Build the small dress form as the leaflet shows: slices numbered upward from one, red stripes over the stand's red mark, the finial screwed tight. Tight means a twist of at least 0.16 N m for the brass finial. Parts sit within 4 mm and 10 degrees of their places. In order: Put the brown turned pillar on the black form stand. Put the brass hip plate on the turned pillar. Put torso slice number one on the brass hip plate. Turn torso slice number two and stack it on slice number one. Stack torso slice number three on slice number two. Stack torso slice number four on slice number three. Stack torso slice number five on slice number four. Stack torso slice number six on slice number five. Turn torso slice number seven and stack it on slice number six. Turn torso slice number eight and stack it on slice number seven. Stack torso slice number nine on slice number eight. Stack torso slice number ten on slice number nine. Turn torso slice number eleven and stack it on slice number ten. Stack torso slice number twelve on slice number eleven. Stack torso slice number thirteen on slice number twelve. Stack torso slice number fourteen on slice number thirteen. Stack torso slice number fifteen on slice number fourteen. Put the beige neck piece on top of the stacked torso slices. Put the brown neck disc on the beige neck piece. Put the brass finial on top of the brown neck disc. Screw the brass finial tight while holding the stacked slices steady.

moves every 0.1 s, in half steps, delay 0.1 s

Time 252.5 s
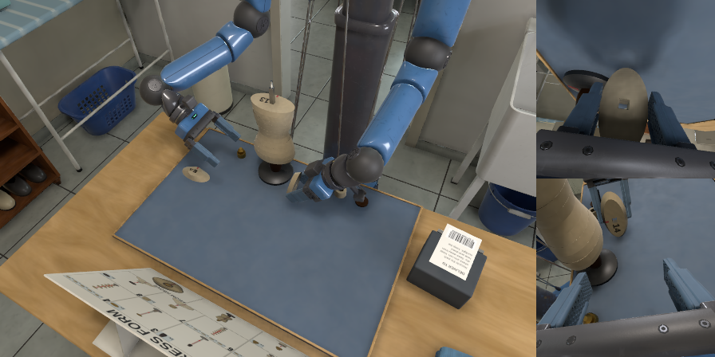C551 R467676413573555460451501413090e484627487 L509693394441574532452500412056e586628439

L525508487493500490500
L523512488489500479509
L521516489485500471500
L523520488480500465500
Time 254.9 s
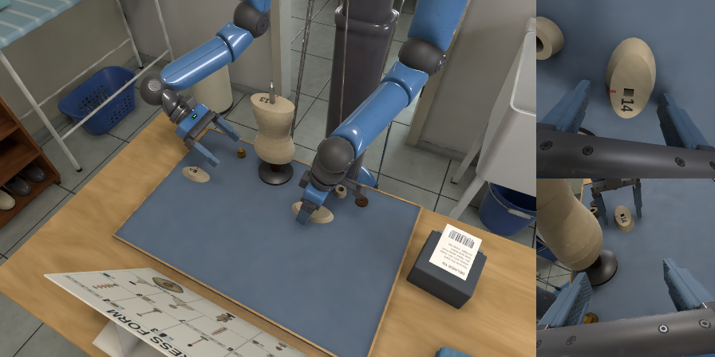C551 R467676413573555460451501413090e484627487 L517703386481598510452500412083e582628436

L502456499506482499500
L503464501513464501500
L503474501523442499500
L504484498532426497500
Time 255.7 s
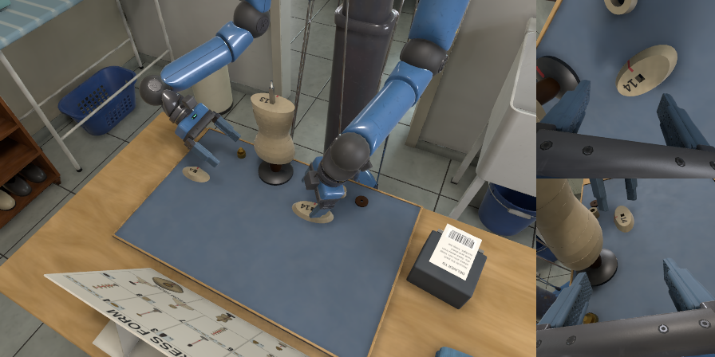C551 R467676413573555460451501413090e484627487 L518692386472593522522529407083e583628436

L500498500541422489500
L498498501543422488500
L498496501545424487500
L498496501546426486500
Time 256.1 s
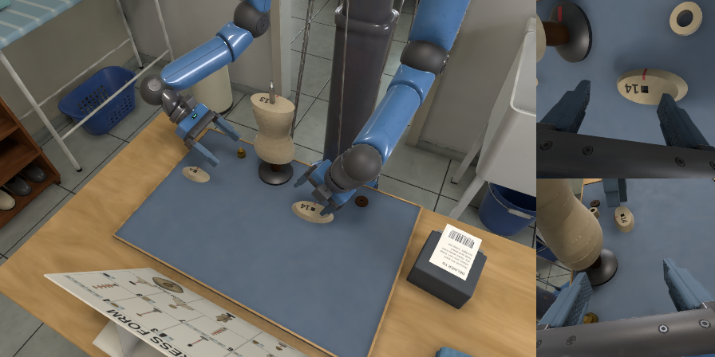C551 R467676413573555460451501413090e484627487 L518691386463587531571549449083e583628434

L498498501548426486500
L498498501548426486500
L497496499550428485500
L499496498553430486500
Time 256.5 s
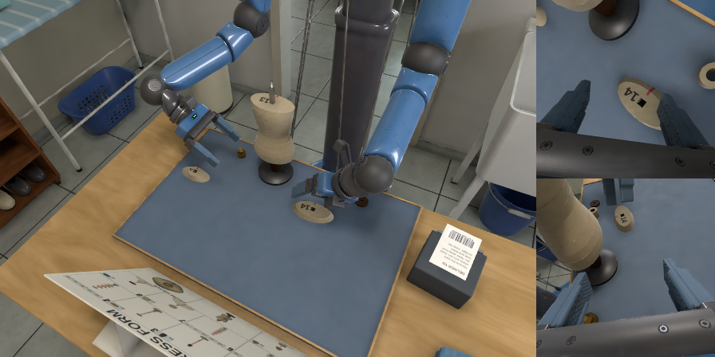C551 R467676413573555460451501413090e484627487 L518691386452579537587547513083e583627433

L498498496555432485500
L498500494556432484465
L496502491557434486500
L499506492554440488500
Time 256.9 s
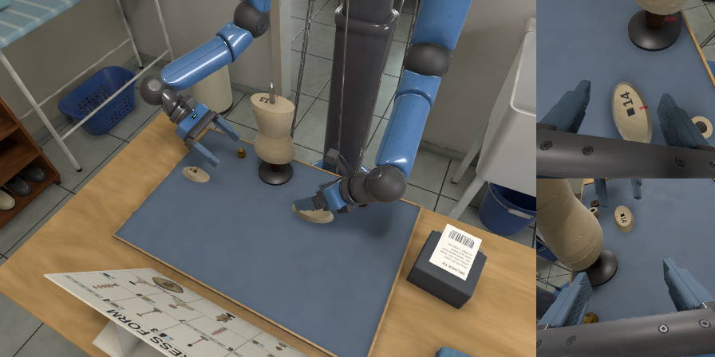C551 R467676413573555460451501413090e484627487 L517690385440569540568519570083e584627432

L499510494540456491500
L499514494526472495500
L500510496513486499500
hold
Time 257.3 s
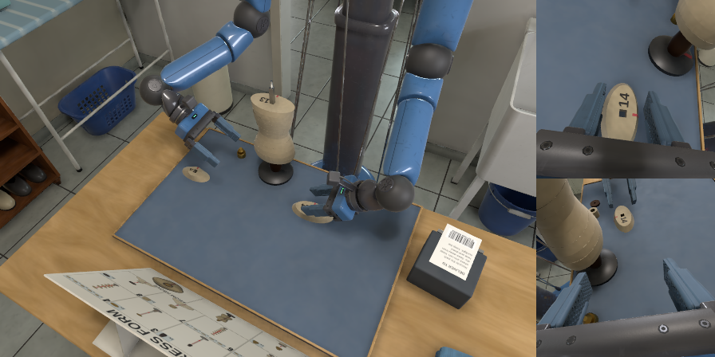C551 R467676413573555460451501413090e484627487 L517693383431561538540489591048e584627431

hold
hold
L498510494505500496479
L495520489511500495500
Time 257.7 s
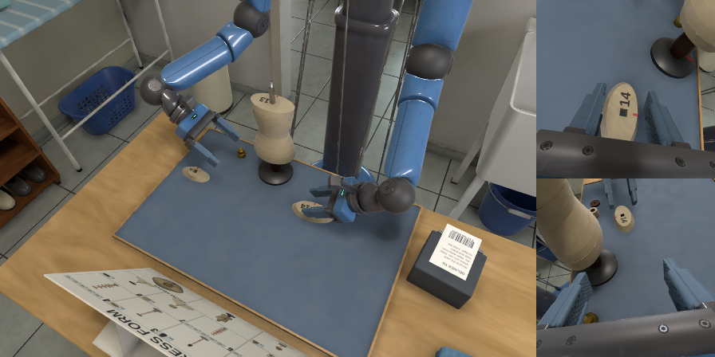C551 R467676413573555460451501413090e484627487 L517693383430561538538487592048e584627430

L494526487511500495500
L496526491509500496500
L498520494
L499514498
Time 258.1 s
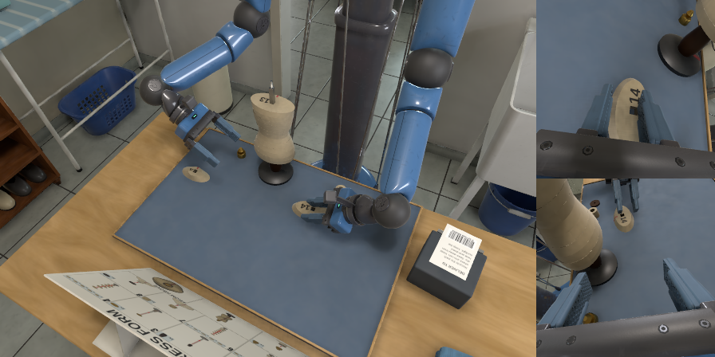C551 R467676413573555460451501413090e484627487 L516699381432560542538479590028e581625422

L499506498492500501500
L498500494485500505500
L498500496476500510500
L500502500471500513500
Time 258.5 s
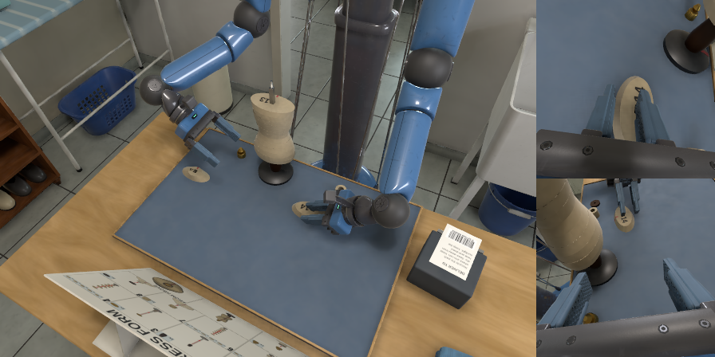C551 R467676413573555460451501413090e484627487 L515700380430561538538487591028e581625422

L500500500480500509500
L500500500
hold
L500500500500500500490
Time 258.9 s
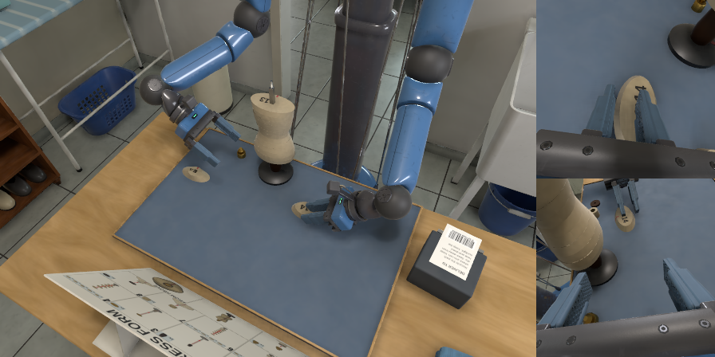C551 R467676413573555460451500413090e484627487 L515700380427561530539500592027e583627428

hold
hold
hold
hold
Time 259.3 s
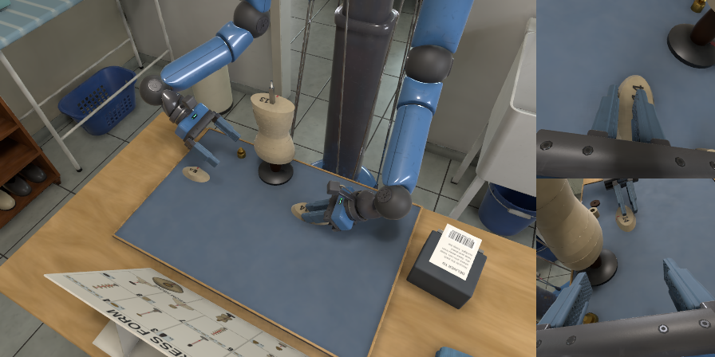C551 R467676413573555460451501413090e484627487 L515700380427561531539500592020e583627428

hold
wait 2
L501478502
L506458504
L522452515500504500500
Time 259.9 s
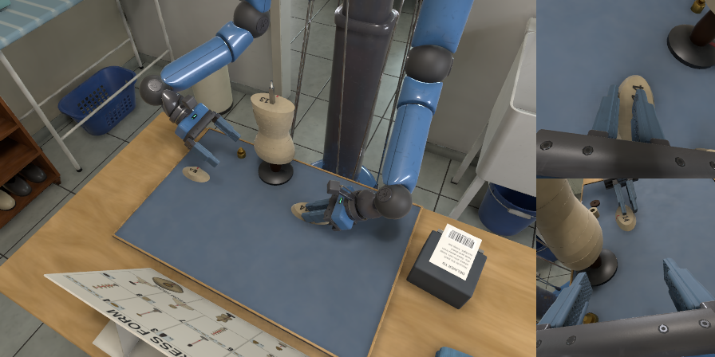C551 R467676413573555460451501413090e484627487 L515698380427561530539500592020e584627429

L541456530500506500500
L563472549500510500500
L577490563500512500500
L569508559500512500500
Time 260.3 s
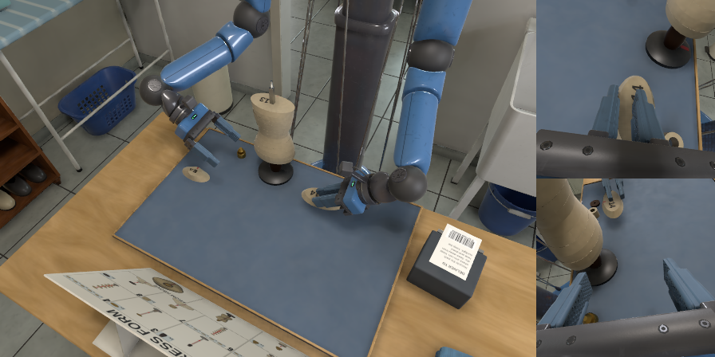C551 R467676413573555460451501413090e484627487 L524690386429562533543500590019e588628439

L549520548503510501500
L526526526
L508528509500502500504
L501518502
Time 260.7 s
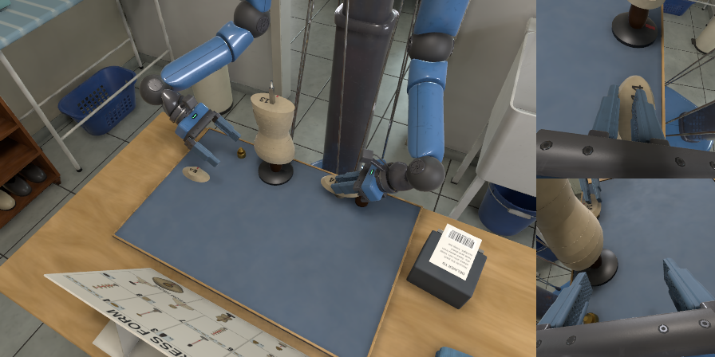C551 R467676413573555460451500413090e484627487 L535693396431561538548500588019e590628447

hold
hold
hold
hold
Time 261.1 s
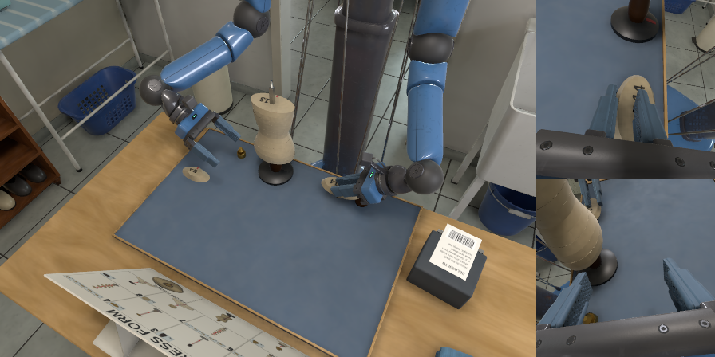C551 R467676413573555460451501413090e484627487 L535695396431561538548500587023e590628446

hold
hold
hold
L500488500
L501478502500500500538
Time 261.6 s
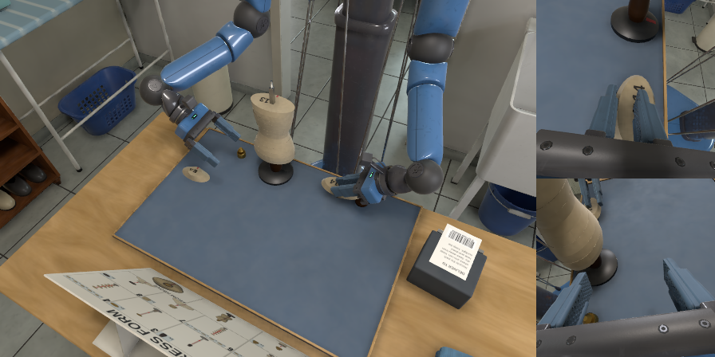C551 R467676413573555460451501413090e484627487 L535695396431562538548500587023e590628446

L508486514
L514498522500502500540
L510502518500502500540
L503500507500500500540
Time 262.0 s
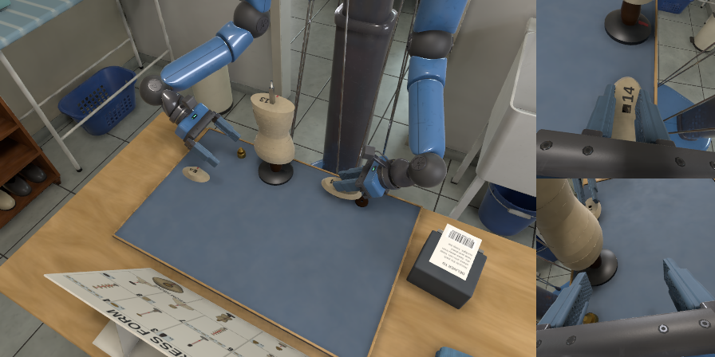C551 R467676413573555460451501413090e484627487 L537693399431562538549500587034e590628450

L501500502502500499527
hold
hold
L500502500
